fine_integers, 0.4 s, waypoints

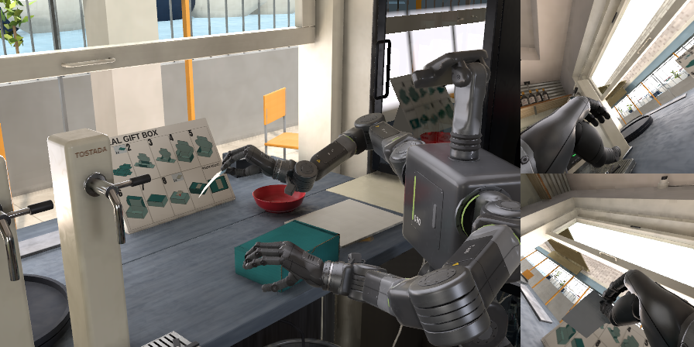R 476 -445 209, 88 -30 -36, 38 1 92, 0, tips 16 44 123, 22 53 125, 7 52 125, -11 45 119, -27 50 110. L 464 80 145, 80 -32 -50, -46 19 -87, 53, tips 15 -13 124, 21 -81 125, 4 -81 125, -12 -81 122, -28 -83 109. Base. Camera 628 1199 729, -14 -94 -31, -99 16 -2
47589,-44516,20867,15587,12795,7265,0,1586,4351,12259,2173,5288,12499,729,5211,12485,-1128,4491,11918,-2723,4971,10957,46438,8026,14473,-12948,19250,-11084,5284,1478,-1284,12424,2081,-8068,12516,418,-8068,12487,-1236,-8080,12203,-2784,-8314,10891,0,0,0

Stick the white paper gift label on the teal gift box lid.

51759,-39910,20667,14697,13640,8031,0,1692,6826,11022,1929,3260,11444,445,4016,11788,-1167,4435,11921,-2797,5043,10954,46636,7995,14473,-12962,19221,-11091,5309,1485,-1256,12428,2078,-8049,12514,421,-8072,12483,-1238,-8076,12207,-2745,-8271,10884,21,-14,6
